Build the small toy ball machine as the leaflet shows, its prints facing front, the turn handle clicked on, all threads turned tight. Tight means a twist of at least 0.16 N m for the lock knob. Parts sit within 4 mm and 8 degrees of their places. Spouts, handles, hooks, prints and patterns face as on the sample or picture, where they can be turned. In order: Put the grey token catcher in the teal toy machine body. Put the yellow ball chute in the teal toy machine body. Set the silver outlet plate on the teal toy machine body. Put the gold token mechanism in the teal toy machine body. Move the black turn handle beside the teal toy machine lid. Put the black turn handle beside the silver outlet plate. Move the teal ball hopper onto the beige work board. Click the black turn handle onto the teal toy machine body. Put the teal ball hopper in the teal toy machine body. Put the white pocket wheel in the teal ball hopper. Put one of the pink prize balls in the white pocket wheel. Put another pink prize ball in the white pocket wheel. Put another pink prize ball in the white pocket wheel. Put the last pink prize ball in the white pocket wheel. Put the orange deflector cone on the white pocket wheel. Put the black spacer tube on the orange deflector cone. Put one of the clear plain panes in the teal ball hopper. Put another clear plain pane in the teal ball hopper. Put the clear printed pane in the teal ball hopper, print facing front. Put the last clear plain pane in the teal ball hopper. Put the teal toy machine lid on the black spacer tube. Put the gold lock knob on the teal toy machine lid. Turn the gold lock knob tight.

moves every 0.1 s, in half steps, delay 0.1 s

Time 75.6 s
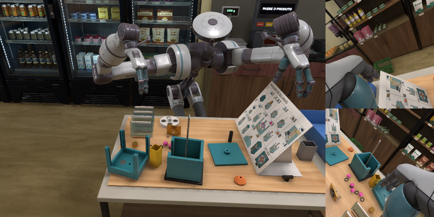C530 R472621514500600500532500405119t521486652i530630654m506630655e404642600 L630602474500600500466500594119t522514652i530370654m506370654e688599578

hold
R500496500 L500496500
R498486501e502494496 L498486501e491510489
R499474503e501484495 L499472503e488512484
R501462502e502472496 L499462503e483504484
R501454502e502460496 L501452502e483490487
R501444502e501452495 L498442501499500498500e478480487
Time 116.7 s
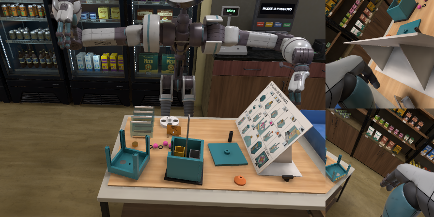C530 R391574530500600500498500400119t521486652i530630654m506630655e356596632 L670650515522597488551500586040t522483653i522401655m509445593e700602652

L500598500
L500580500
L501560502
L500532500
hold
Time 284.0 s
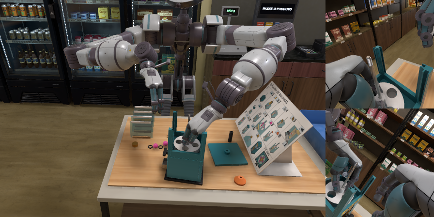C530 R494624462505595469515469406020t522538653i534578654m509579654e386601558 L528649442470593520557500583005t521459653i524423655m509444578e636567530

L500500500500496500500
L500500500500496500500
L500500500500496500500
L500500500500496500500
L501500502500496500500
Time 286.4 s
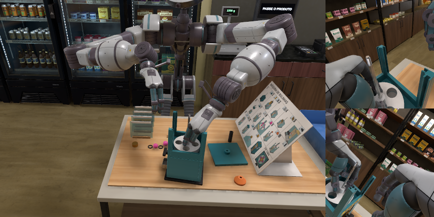C530 R494624462505595469515469406020t522538653i534578654m509579654e386601558 L528649442469594516546500589007t521460653i523421655m509444578e634559531

Lt500506500i499495500m500500501
Lt500508500i499494500m500501507
Lt500506500i499496500
Li500499500m500500507
Lm500499505
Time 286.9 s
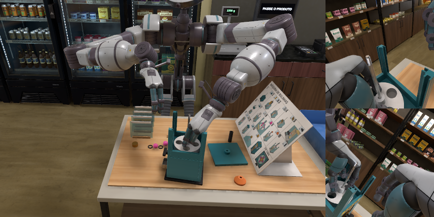C530 R494624462505595469515469406020t522538653i534578654m509579654e386601558 L528649442469594516546500589017t521468653i523415655m509445584e634559531

Lm500499505
Lm500500503
Lm500500503
L500494500
L500488500m500500502
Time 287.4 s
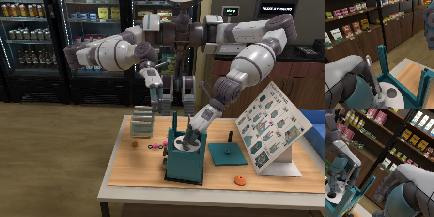C530 R494624462505595469515469406020t522538653i534578654m509579654e386601558 L528649442469594516546500589017t521468653i523416655m509445590e634559531

L500478500m500500502
L501472502e502480508
L501474502m500501501
hold
hold
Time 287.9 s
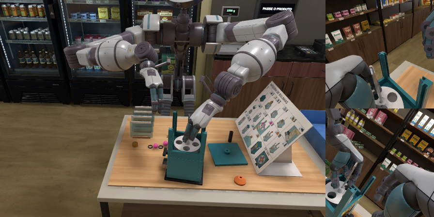C530 R494624462505595469515469406020t522538653i534578654m509579654e386601558 L528643442469594516546500589017t521468653i523416655m509446593e634555532

hold
L501500497
L500488500t500504500i499496500
L500466500t500505500i499495500
L500438500i499495500
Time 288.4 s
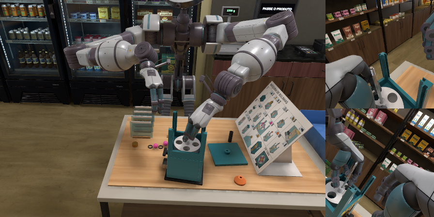C530 R494625462505595469515469406020t522538653i534578654m509579654e386601558 L528641442469593516546500589021t521471653i522413655m509446593e635555532

L500418500499502498500e504466514
L501406502497508495500e500458516
L505398504494514490500e500460516
L518404515493520485500e511464522
L540418527491522485500
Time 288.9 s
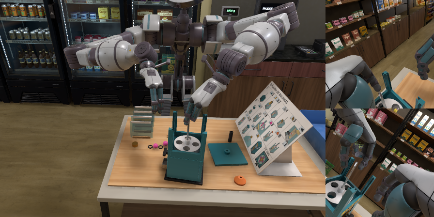C530 R494625462505595469515469406020t522538653i534578654m509579654e386601558 L529619443474595515552501586024t521473653i522410655m509446593e636547535

L547444551491522485500
L535468581489522486500e547468546
L509492600489522486500e540464546
L486514604489522486500e530484531
L474544588489524486500e520510509
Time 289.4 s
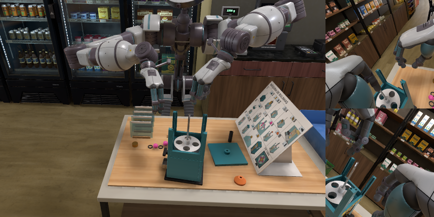C530 R494624462505595469515469406020t522538653i534578654m509579654e386601558 L537610460489599509567501574024t521473653i522410655m509446593e646538546

L478580565490524487500e509520495
L484600540488522488500
L491610527487522489500
L494612520487522489500e487530475
L495610515487522489500
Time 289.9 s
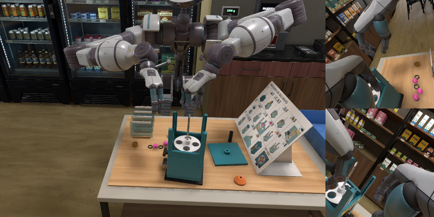C530 R494625462505595470515469406020t522538653i534578654m509579654e386601558 L533632473502600498581500559024t521473653i522410655m509446593e647542545

L496608512485522490500e497560472
L496612509483522492500e501574471
L500610504484522493500e499566475
L499600503485522495500e494552478
L500586504487518494500e496550482
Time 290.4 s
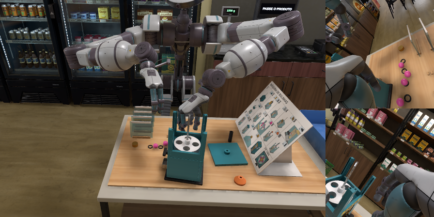C530 R494625462505595469515469406020t522538653i534578654m509579654e386602558 L532660475508598483591500542024t521473653i522410655m509446593e645556538

L498566504488514496500e498542485
L499544503492508498500e499528491
L500520500e501516497
hold
hold
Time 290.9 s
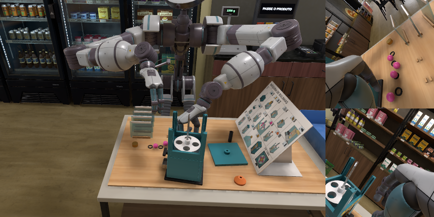C530 R494624462505595469515469406020t522538653i534578654m509579654e386602558 L532673475509597475594500534024t521473653i522410655m509446593e644565535

hold
hold
L488514496
L476528491
L476546491
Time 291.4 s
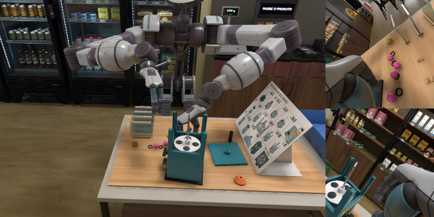C530 R494624462505595469515469406020t522538653i534578654m509579654e386602558 L531675475509597476594500534024t521473653i522410655m509446593e644566534

L485550495
L496546500
L500530500
L502514499
hold
